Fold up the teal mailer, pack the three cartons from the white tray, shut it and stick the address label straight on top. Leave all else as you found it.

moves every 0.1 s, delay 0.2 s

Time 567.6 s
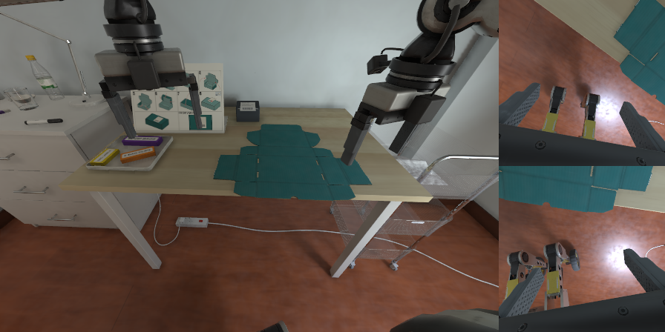C539 R556550319500600500595500532110e612502274 L457541326500600500595500532110e413498271 E482539

hold
R500497500 L500497500
R500491500e500491500 L500491500e500491500
R500483500e500483500 L500483500e500482500
R500477500e500478500 L500477500e500478500
R500474500e499476499 L500474500e501477500
R500475500e499477499 L500476500e501478500
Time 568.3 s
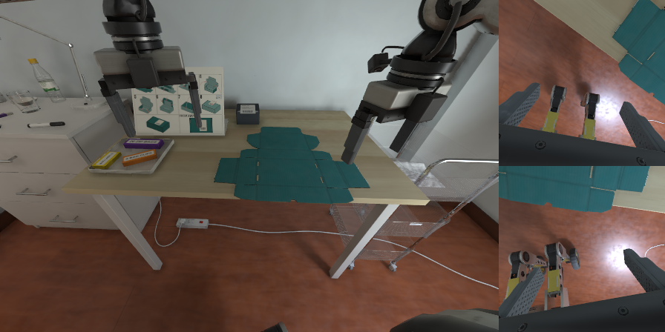C539 R556550319500600500595500532110e612503274 L457540326500600500595500532110e413498271 E482539

R500479500e500480500 L500479500e500480500
R500481500e500481500 L500481500e500480500
R500482500e500481500 L500482500e500481500
R500486500e501483501 L500486500e499483501
R500493500e501489501 L500493500e498489501
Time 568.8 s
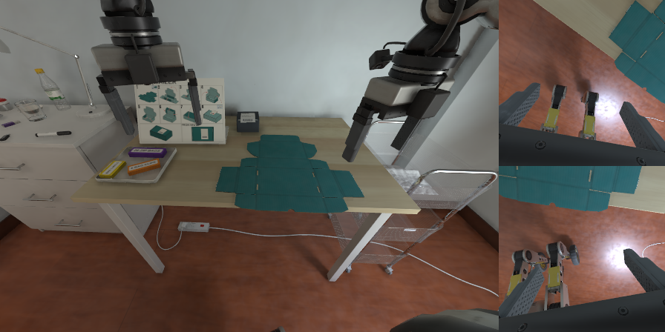C539 R556548319500600500595500532110e612503274 L457539326500600500595500532110e414498271 E482539

hold
hold
hold
hold
B500500501
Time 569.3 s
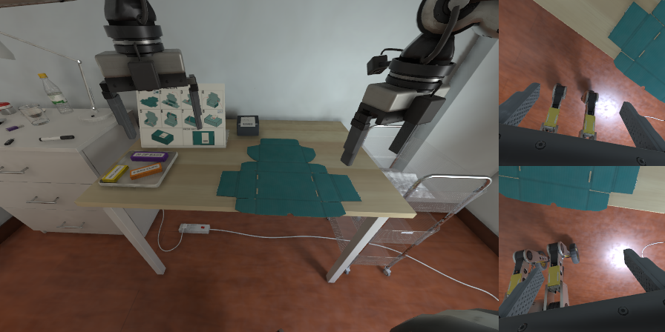C539 R556550319500600500595500532110e612502274 L457541326500600500595500532110e413498271 E482539

B500500510
B500500526
R499500500 B500500542
L498500500 B500500549
R499500500 B500500544
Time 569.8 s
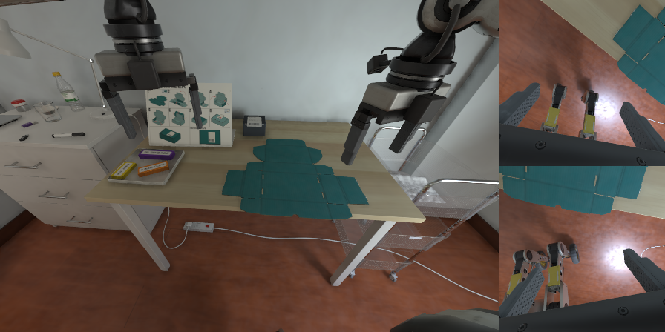C539 R556550319500600500595500532110e613502272 L457541326500600500595500532110e414498272 E482539

B500500528
B502500510
R502500500 L502500500 B510500500
B524500498
B538500499
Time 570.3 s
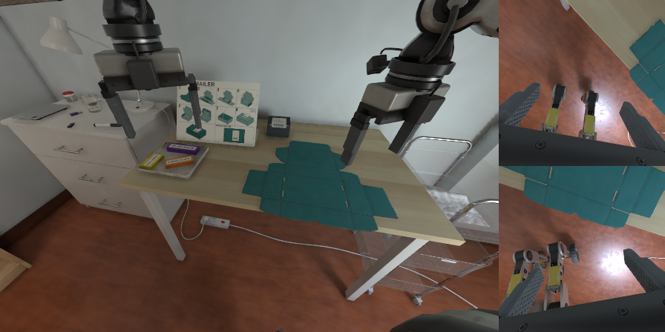C539 R556550319500600500595500532110e612502274 L457541326500600500595500532110e413498271 E482539

B548500500
B556500501
B560500500
B561500500
B558500500
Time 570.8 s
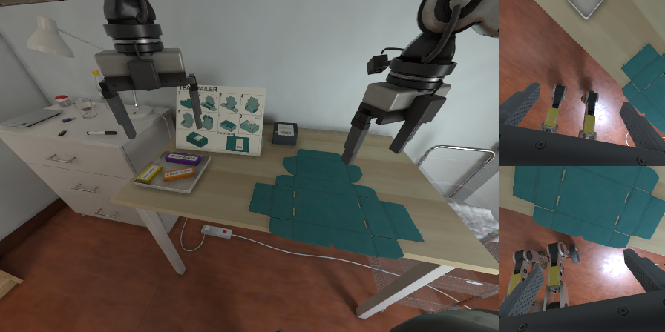C539 R556550319500600500595500532110e613503271 L457541326500600500595500532110e414498268 E482539

B552500500
B543500500
B531500500
B518500500
B506500498
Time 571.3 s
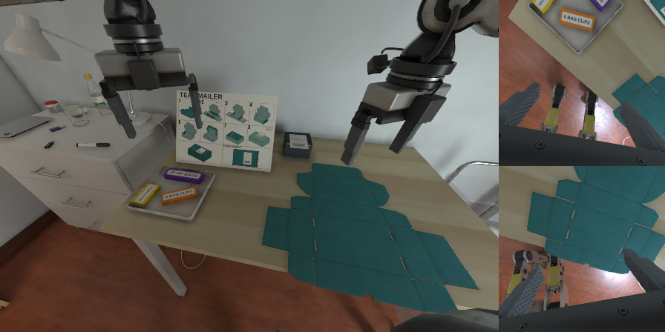C539 R556550319500600500595500532110e613502272 L457541326500600500595500532110e414498269 E482539

B499500489
B498500475
L501499500 B500500461
L501500501 B501500450
R501500500 B501500440
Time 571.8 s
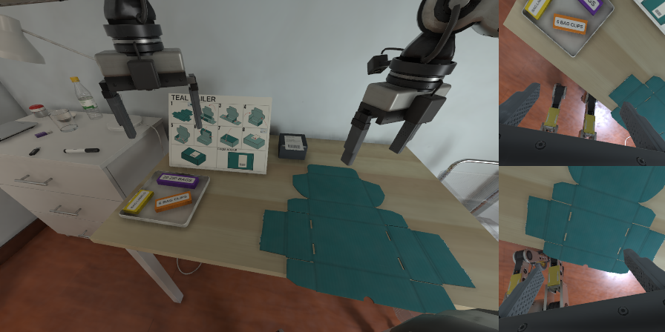C539 R556550319500600500595500532110e611502276 L457541326500600500595500532110e412498270 E482539

R501500499 L501500500 B500500433
B500500428
L501500500 B500500428
B500500430
B500500436
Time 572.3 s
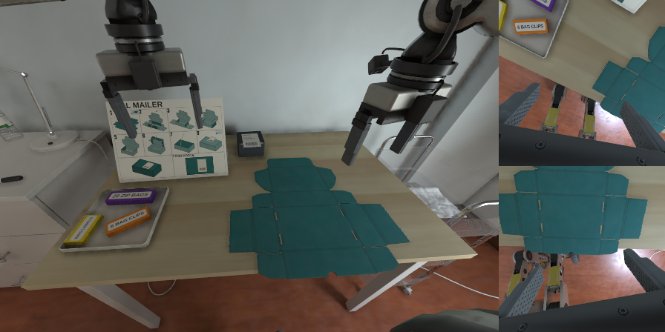C539 R557550319500600500595500532110e611503277 L458541327500600500595500532110e412498269 E482539

B500500444
L499500500 B500500454
B500500466
B500500481
R499500500 L499500500
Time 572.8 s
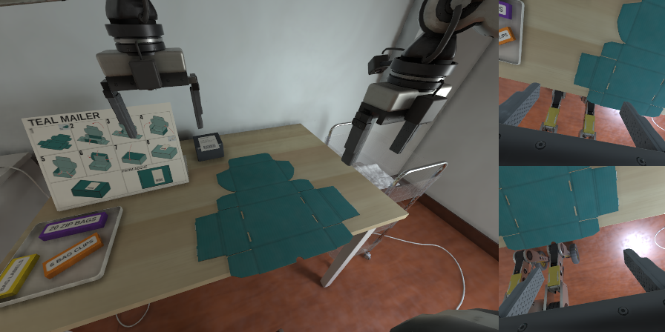C539 R557550319500600500595500532110e612503275 L458541327500600500595500532110e413498270 E482539

L498500499
hold
hold
R500500501
hold
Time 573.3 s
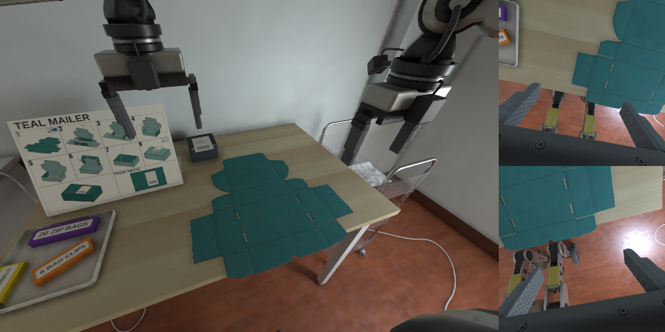C539 R556550319500600500595500532110e613503274 L457541326500600500595500532110e413498271 E482539

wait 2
E505503
E525513
E552525
E570534
E566532
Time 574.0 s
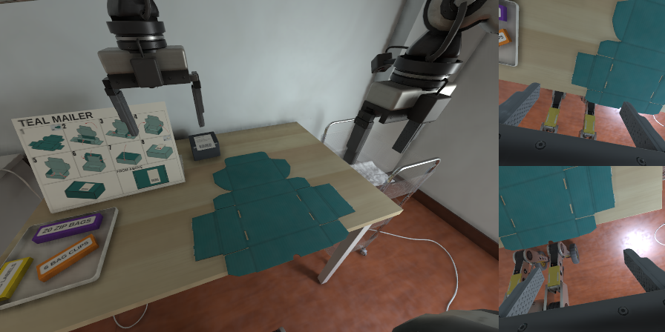C540 R559550317500600500596500529110e614502271 L460540328500600500596500529110e414497273 E483540

hold
hold
hold
hold
hold
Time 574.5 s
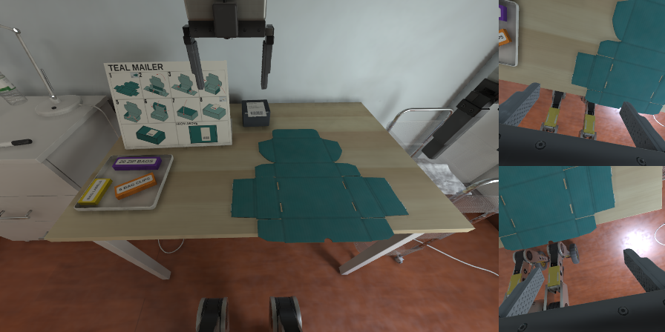C548 R581547298500600500600500501110e621499238 L490537336500600500600500501110e430494296 E500548

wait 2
R498506507499520510460 L500509502496484486460
R497511515499539519460 L500516505492468471460
R498512520497546522460 L499517507488461467460
R500510519496544522460 L500512505486462470460
R502508514497534517460 L501507503488471477460
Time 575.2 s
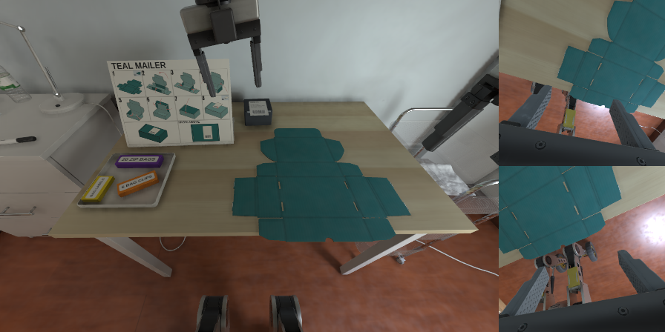C548 R581549301486599501595514472081e623504237 L490541337521598497595480524070e421500297 E500548

R501506509497523511460 L500504502491481485470e478512492
R501504507497518508460 L500503502492486489500
R502504507497516508500e504540505 L500503502492487490500
R502504507498516508460e501557512 L500504502492486490500
R502507510496522511500e497559510 L500505503489481487500
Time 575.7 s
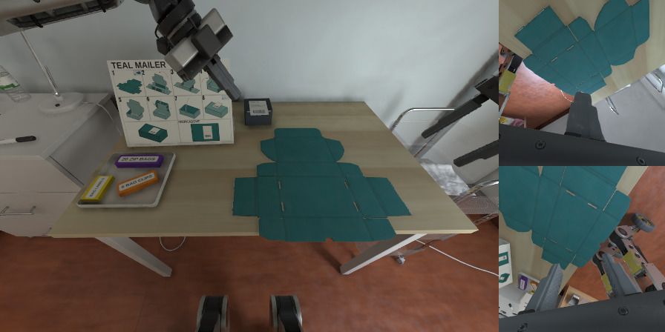C548 R582553308461592511556533424041e627519236 L490545339558581499558459570000e404510293 E500548

R502509514493532517500e493552504 L500507505482473480500
R504511516490540522500e491547495 L500509507476467476500
R506511518489543525500e489543490 L500510507473466475500
R506510519489543526500 L500511507471466475500
R506509519489543527500 L500512508469466476500
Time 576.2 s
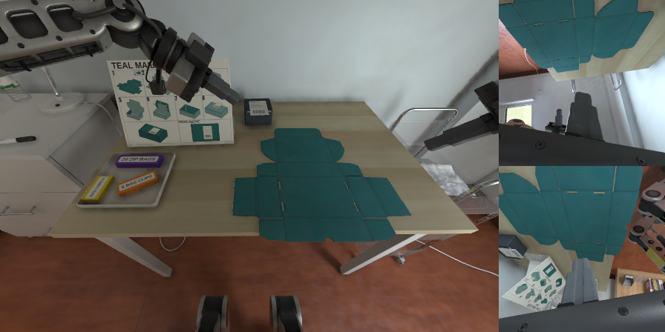C548 R583557314446580526501531405000e625548239 L491548341579561509510473596000e394518288 E500548

R506508519489542528500 L500512509467467476500
R507508519489541529500 L500512508467468475500
R508507519488540530500 L499512508466469475500
R509506518488540531500 L499512508466470476500
R510506517489540532500 L500512507465470476500
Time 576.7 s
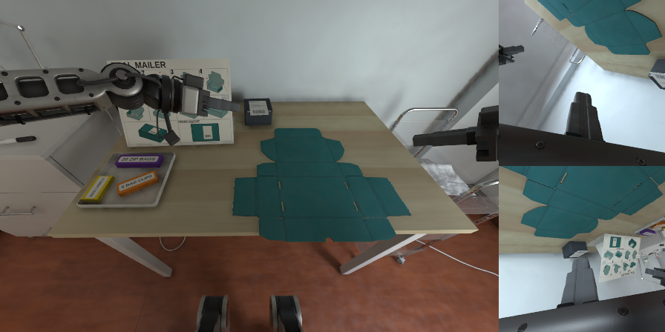C548 R587562325443559557425491435000e617567232 L491555345587534536452540579000e387524282 E500548

R510507516489539533500 L500513507465470476500e509489508
R510508515488538533500 L499514506465470477500
R509509514487537534500e485517503 L499516505464471477500
R509510513487536535500e483518510 L500516504464471477500
R509514512486536535500e483517515 L500518503464470478500
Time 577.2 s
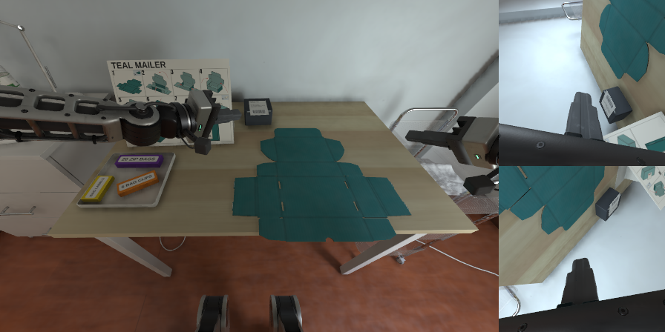C548 R592566334465546582425434505000e610577227 L490562349572529563460591504000e390519285 E500548

R510517511485536535500 L500521502464469479500
R510520511485536535500 L501524502465468481500
R510524512483536534500 L501527501465467482500
R511528512482536533500 L500530501465465483500e522506515
R512532511481537531500 L499534500466464485500e527508516
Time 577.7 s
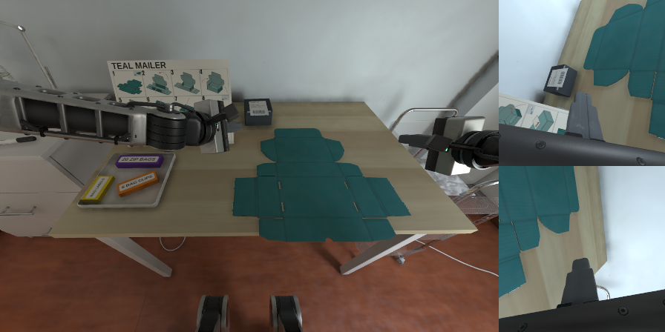C548 R597574341491554584501416554000e600587236 L490573350548551572517575436000e399520292 E500548

R512536509479537530500 L500537499467462487500e529512516
R511539507477538528500e493494533 L500540498468461490500e530516515
R510542505476539525500e496491532 L500542496470459492500e531520513
R508541502475539522500e496488532 L500542493472457495500e533523512
R502539498474539520500e494486533 L501541490473456498500e535525509
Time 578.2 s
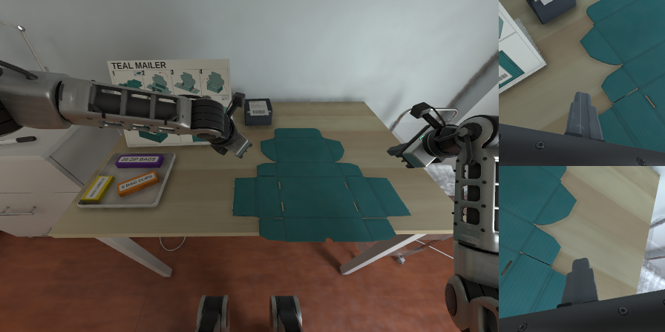C548 R603593346503581559579462549000e592589255 L490592350520583552579518441000e413526300 E500548

R501529496478533514500e493488528 L501533490479464499500e529521506
R499514498488517506500 L501516494490482500500
R499503499
R500499500500500500500
R501500500 L500500500500501500500
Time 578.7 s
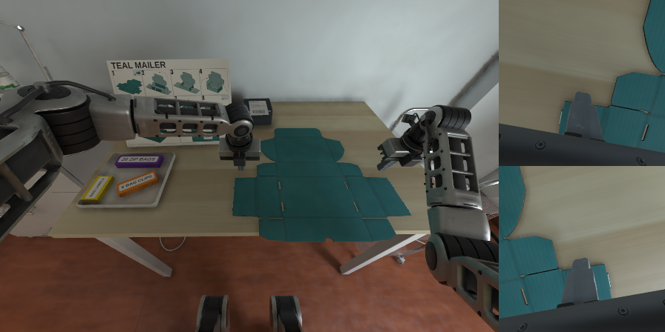C548 R605610346500598521600500500000e589583269 L490610346500598521600500500000e428536304 E500548

hold
hold
hold
R499500501501499500500
R497500502501497501500
R495500503502495502500
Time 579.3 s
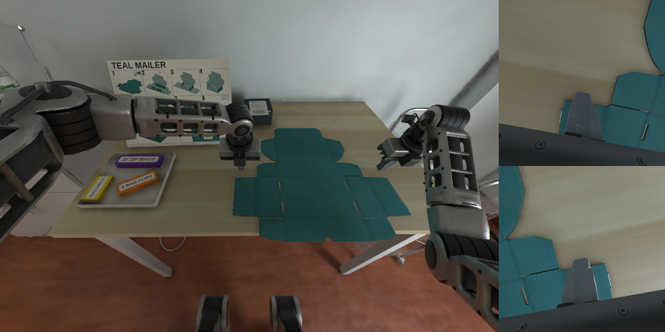C548 R605610346500598521600500500000e589583270 L491610346500598521600500500000e428536305 E500548

R493500505503493502500
R490500506504491503500e504500496
R488500507506489503500e505500495
R487499508507487504500e504500495
R484499509508486505500e503500496
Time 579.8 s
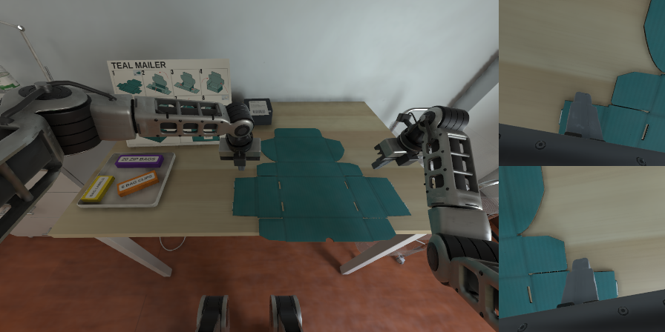C548 R601610348493596526599504513000e589583269 L491610346500598521600500500000e428536305 E500548

R482498509509485505500e504501495
R479496509510483505500e505501494
R477494509512482506500e505500494
R475493509513482507500e505500493
R474491508514482507500e506500493
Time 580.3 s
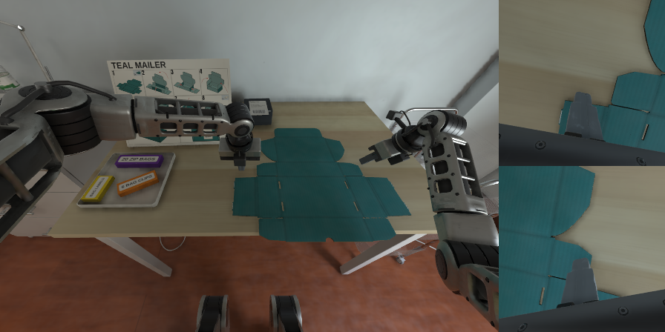C548 R591608353476590537591507542000e592583266 L491610346500598521600500500000e428536305 E500548

R472488507516481508500e506500493
R471485506518482509500e506500492
R472483505519483509500e506500491
R473480504520484509500e507499492
R474477503521486510500e507499491
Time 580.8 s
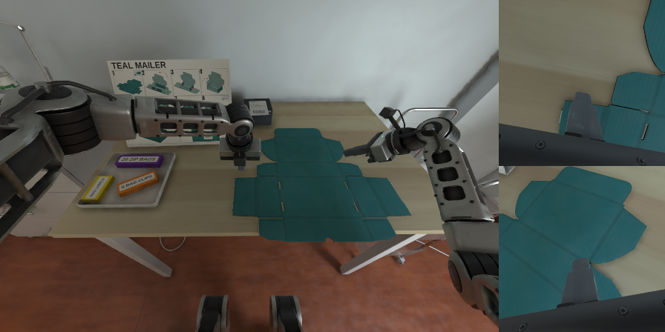C548 R576602357449571548570502572000e595583262 L491610346500598521600500500000e428537305 E500548

R476475502521488511500e507499491
R480473502522490511500e507498491
R484472501522493512500e508498490
R488470501522497512500e507498490
R493471502521500512500e507498490
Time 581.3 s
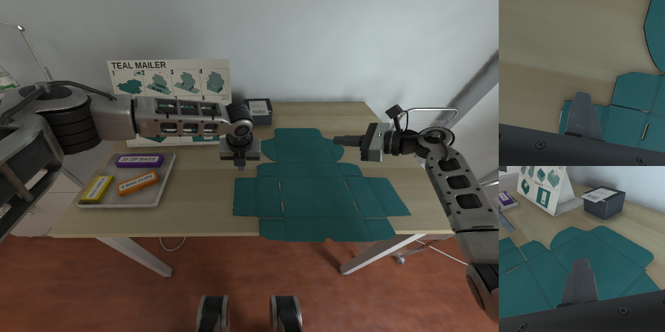C548 R563589359426538556553481583000e599582258 L491610346500598521600500500000e428537305 E500548

R499472503520503512500e508497490
R505475503517506511500e508497490
R511478504515509510500e507497490
R516483506513512509500e507497490
R520490508509514509500e507496491
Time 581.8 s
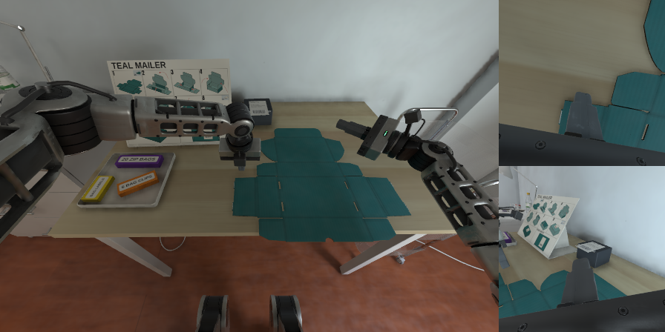C548 R562574360425499566562465570000e603581252 L491610346500598521600500500000e428537305 E500548

R524497508506516507500e507496491
R527504508502517505500e507495490
R528512508498517504500e507495491
R529521507495517502500e507495491
R529528505491517500500e507495491
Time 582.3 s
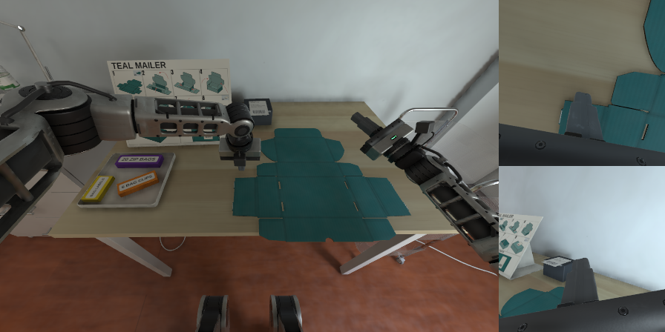C548 R575572364448483584583467545000e607578247 L491610346500598521600500500000e428537305 E500548

R526534502487516499500e507494491
R518529508485513500500e506492501
R508517520483511503500e505489517
R501508527482509504500e504486526
R498507523480508504500
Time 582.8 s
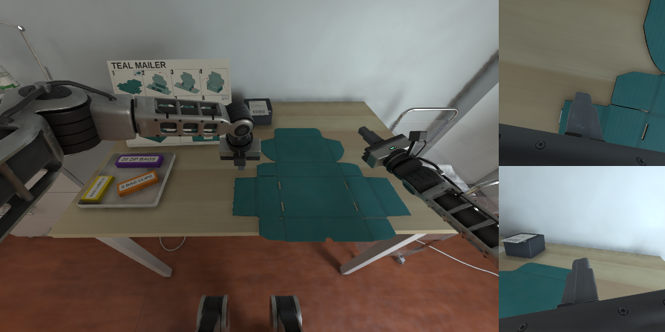C548 R588587369474502597594475525000e611575244 L491610346500598521600500500000e428536305 E500548

R500508516480508503500
R501509510479506502500
R502510505479505501500
R503509499479505500500
R507510493478506500500
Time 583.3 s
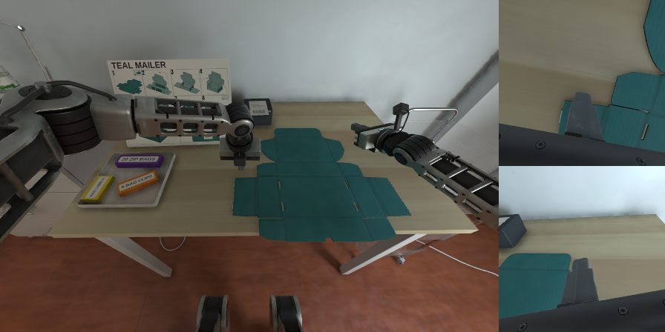C548 R588591378487537592598489519000e613565257 L491610346500598521600500500000e428536305 E500548

R513510487478506499500e505479510
R516509483478506499500e506477508
R518506480479506499500e506478506
R516505477480505499500e505480504
R515503475481504500500e505482502
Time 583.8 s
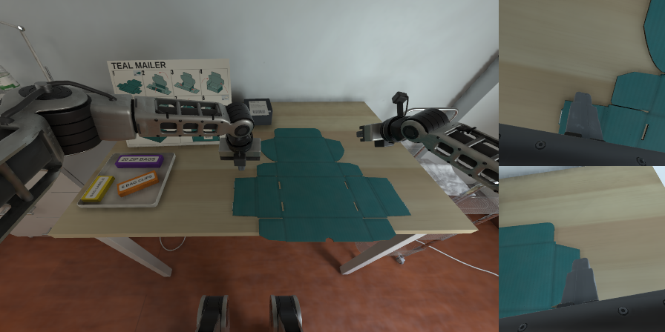C548 R593596372496571571599494511000e615555264 L491610346500598521600500500000e428536305 E500548

R513501475483504501500e504484502
R511500475484504501500e504485500
R510498476485503500500e503487500
R509498478486503501500e502489501
R507498480488503501500e502490500
